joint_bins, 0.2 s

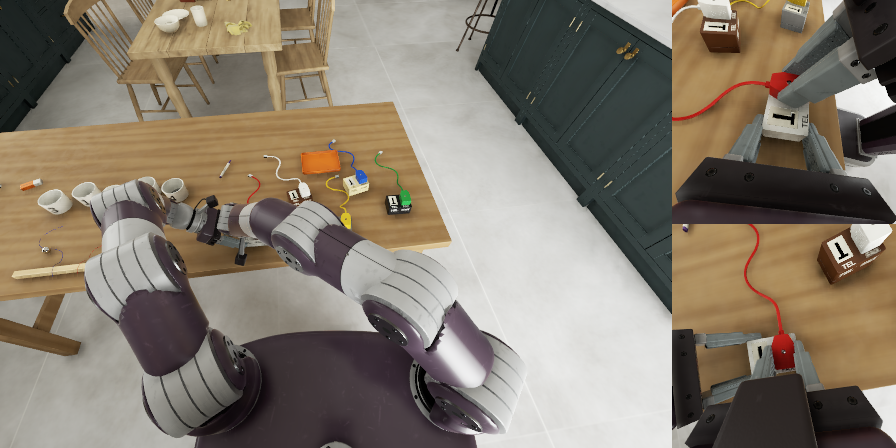R joints -52 52 33 46 -37 35 76, 480 231 55, 47 5 -88, 9 -100 -1, 29. L joints 33 58 32 55 -135 -70 -147, 477 283 22, 6 -74 -67, -100 -9 0, 54. Torso joints 701. Camera 13 2 765, 56 0 -83, 0 -100 0

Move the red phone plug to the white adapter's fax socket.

128 127 128 129 128 128 128 54 128 128 128 128 128 128 128 120 128
